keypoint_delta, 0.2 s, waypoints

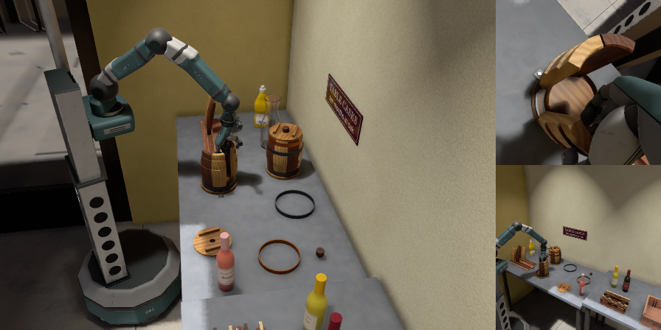R -58 1003 1494, 49 86 14, -85 50 -14, 25, tips 16 18 107, 17 75 107, 6 43 72. Base. Camera 1169, 0 58 81, 100 -1 0

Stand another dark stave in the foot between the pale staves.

R497497499496502500504498502t500500500i500500500m500500502 B500500500
